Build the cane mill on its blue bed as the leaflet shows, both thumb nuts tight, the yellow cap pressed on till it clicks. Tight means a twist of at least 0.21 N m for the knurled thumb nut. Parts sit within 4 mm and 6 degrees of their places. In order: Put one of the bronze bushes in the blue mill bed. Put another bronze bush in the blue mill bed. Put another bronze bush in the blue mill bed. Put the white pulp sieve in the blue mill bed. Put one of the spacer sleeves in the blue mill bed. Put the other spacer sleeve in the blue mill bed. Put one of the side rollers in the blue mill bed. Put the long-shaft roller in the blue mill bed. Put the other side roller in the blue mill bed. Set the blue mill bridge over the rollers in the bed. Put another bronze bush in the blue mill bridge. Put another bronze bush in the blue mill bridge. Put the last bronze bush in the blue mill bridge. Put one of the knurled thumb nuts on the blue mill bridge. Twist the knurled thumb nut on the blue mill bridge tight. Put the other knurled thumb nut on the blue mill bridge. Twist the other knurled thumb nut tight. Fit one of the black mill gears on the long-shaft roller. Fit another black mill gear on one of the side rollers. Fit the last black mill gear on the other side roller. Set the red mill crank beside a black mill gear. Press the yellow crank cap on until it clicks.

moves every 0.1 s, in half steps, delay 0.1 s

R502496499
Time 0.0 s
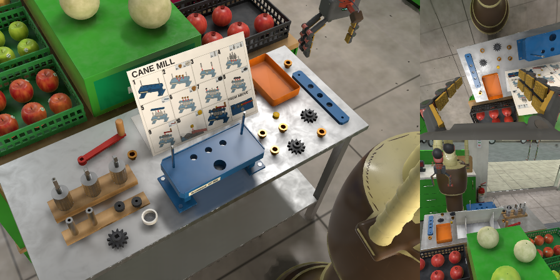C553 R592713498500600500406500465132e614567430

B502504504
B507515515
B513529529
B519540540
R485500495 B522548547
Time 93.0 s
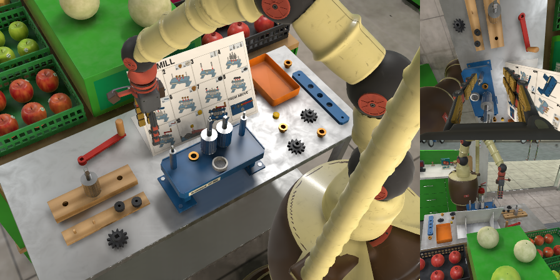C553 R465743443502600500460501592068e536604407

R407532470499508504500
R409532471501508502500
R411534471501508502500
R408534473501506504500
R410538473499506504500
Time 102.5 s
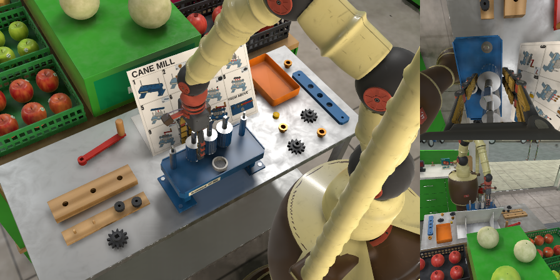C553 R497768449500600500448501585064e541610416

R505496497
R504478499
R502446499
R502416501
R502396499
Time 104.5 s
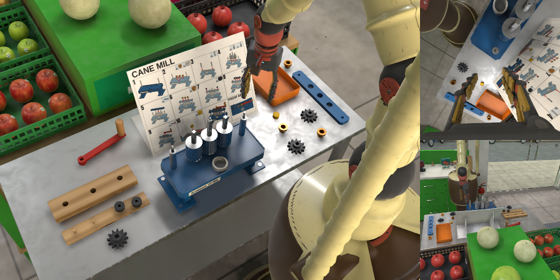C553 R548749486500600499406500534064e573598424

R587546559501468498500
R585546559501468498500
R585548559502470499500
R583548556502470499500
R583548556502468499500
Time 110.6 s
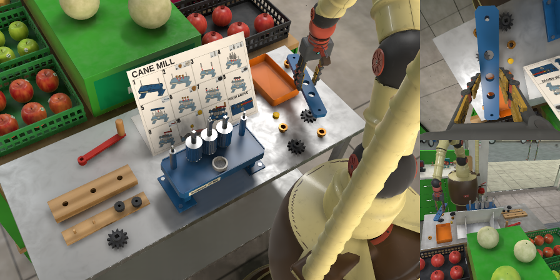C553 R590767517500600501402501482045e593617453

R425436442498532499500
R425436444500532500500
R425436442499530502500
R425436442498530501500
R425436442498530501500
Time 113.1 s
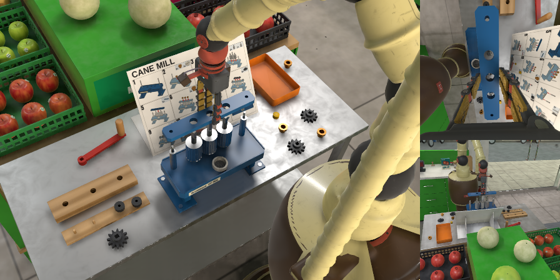C553 R508736455500600500448500585045e563593405

hold
hold
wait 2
R504494499
R506494500
hold
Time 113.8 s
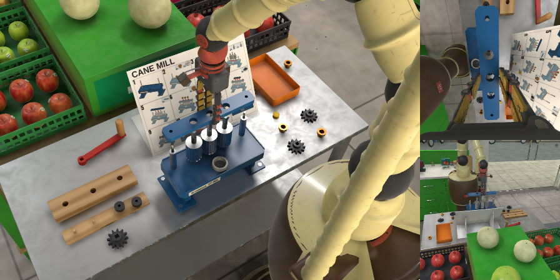C553 R508736455500600500448500585045e563593405

hold
hold
R504510501
R504528501
R504536499
R502534499
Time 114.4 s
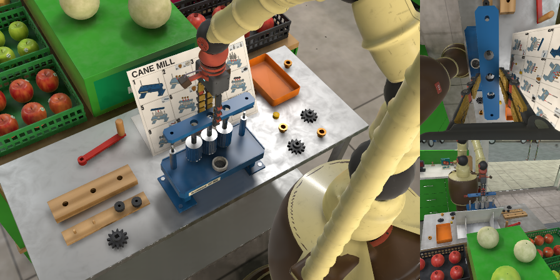C553 R509740456500600500448500585045e561594407

R502532499
R505528497
R505516497
hold
hold
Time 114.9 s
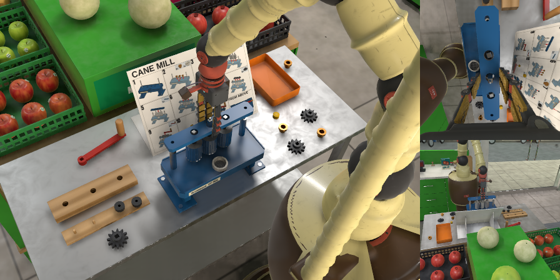C553 R509749455501600500448500585045e557598411

hold
hold
R502498501
R502502501
R502504499
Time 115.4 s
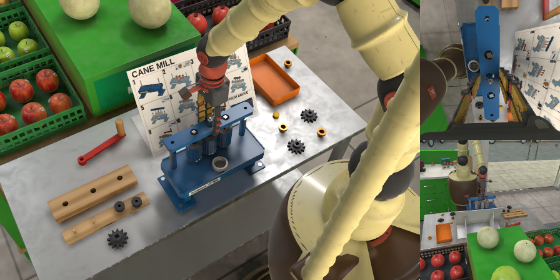C553 R509749455500600500448500585045e557598411

R502504499
R504504499
R504504499
R502504499
R502504499
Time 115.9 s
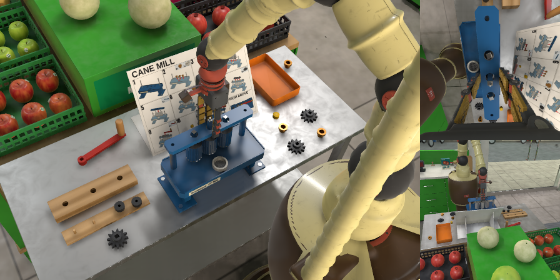C553 R509752455500600500448500585045e555599412

R502504499
R502504499
R504506499
R502506499
R502506499
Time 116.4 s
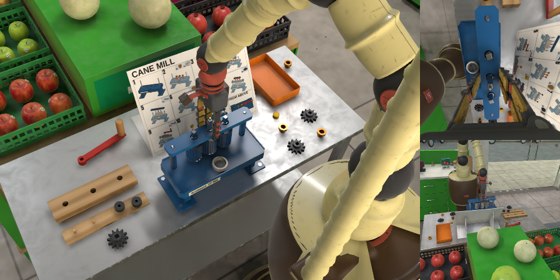C553 R509755455500600500448500585045e554601413

R502504499
hold
hold
R502494499
hold
R502496499498500499514
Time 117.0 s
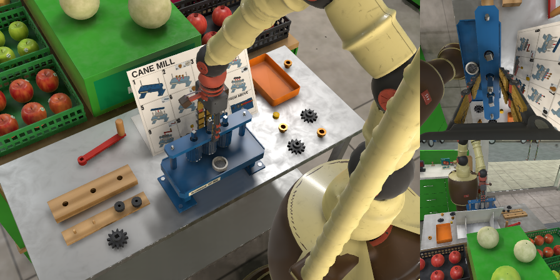C553 R509757455500600500448500585045e553602414

hold
hold
hold
hold
hold
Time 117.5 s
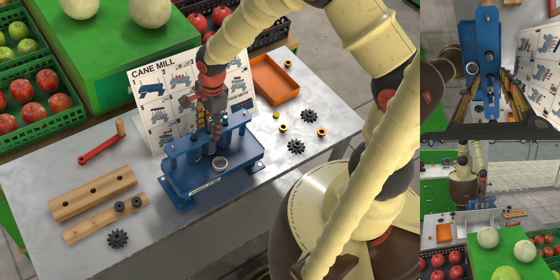C553 R509757455501600500448501585053e553602415

hold
hold
hold
hold
R502464499
R504430501
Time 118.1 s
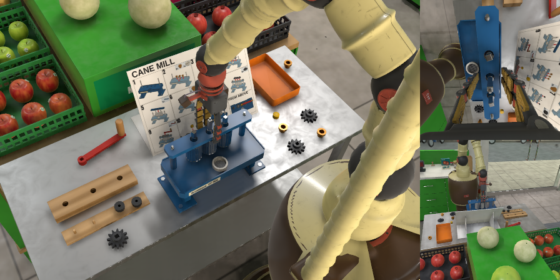C553 R509756455501600499448501585059e553602415

R510404503
R519398508500498500497
R537418522500486500497
R560450537500474500500
R581482549498468499500
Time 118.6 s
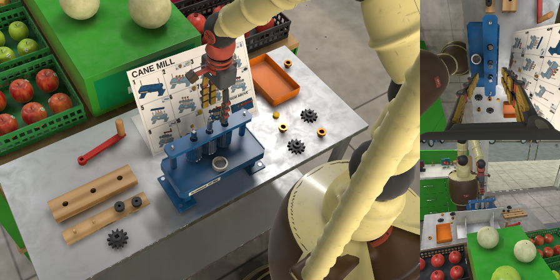C553 R514734458500600500442500581059e565592406

R594500557499464498500
R598512556501462498494
R597518554502464499493
R595526553502464499500
R593534553502464499500
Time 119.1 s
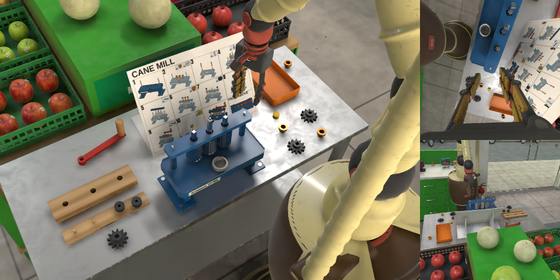C553 R538736473499600499419500558049e574591410

R587546551501466498500
R582558547501468498500
R573572541502472499500
R564582536502476499500
R559586532502478499500
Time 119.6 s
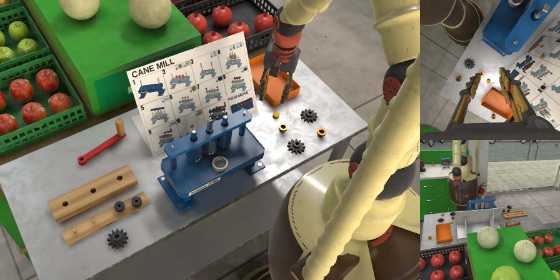C553 R558750485499600499406500534049e579598425

R556588529502478499500
R552590528502478499500
R549588525502480499500
R536574519502486499500
R522560511502490499500
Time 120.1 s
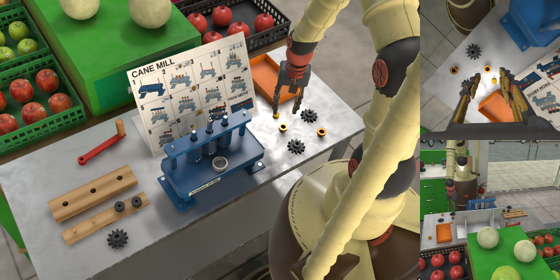C553 R573776495500600498401500514049e582614444

R511552503
R506548500
R503544497
R501538498
R501524498
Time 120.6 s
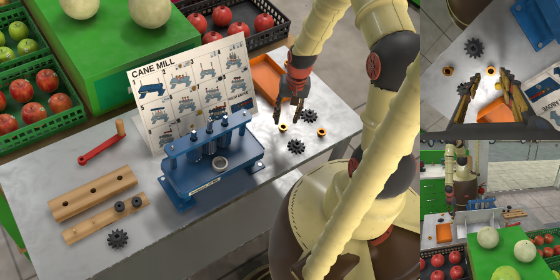C553 R576790496500600499401500510049e582625453

hold
R501498498502500501500
hold
hold
hold
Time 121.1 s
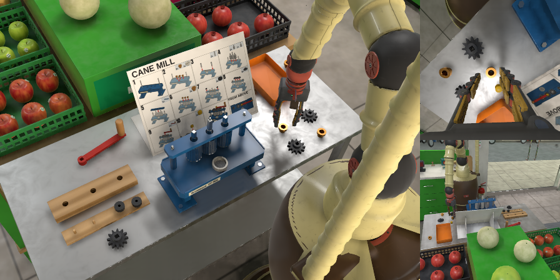C553 R576793496500600500401500510049e582628455

hold
R499496498
R497496497
R497496497
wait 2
R499510498
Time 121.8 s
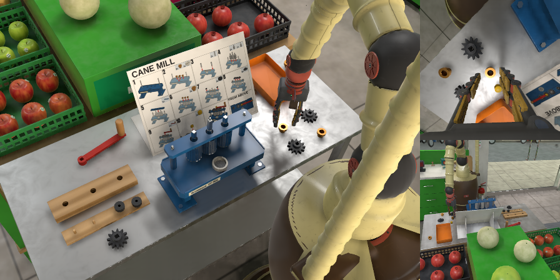C553 R575793496500600500401500510049e582627455

R497524495
R497530495
R499524498
R499510498
hold
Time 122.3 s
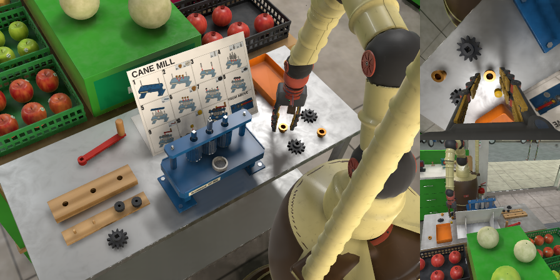C553 R575799496500600499401500510049e581632458

R501496496
R501498496500500500460
R501498498500500500460
R498496499500500500460
hold
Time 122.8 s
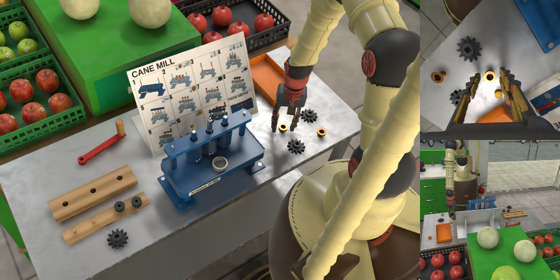C553 R575799496500600500401500510049e581633458

R501496498502500501460
R501498496502500501460
R501498496500500500466
hold
hold
